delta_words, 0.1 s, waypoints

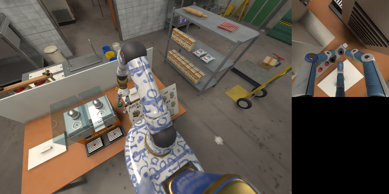R -170 730 421, -4 95 -31, -73 18 66, 31, tips 0 -24 147, 20 11 146, -20 12 146. Base. Camera 878, 0 84 54, 100 0 0

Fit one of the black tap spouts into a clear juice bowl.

R down 14 ccw 4 tipleft 1 open 2t500500500i501501500m499501500 B500500500
